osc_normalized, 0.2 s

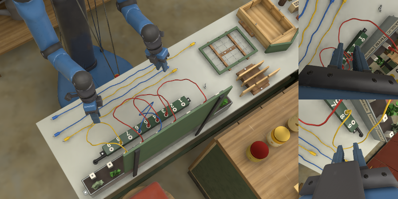R 514 -202 195, 41 -5 -91, 80 -47 39, 26. L 461 179 185, 36 12 -92, 82 44 38, 26. Base. Camera 997 -348 1620, -28 25 -93, 56 83 6

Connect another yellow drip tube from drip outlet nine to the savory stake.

[-0.051, -0.106, -0.041, -0.152, 0.064, 0.090, 0.46, -0.013, 0.068, -0.034, 0.140, 0.071, -0.076, 0.44, 0.000, 0.000, 0.000]
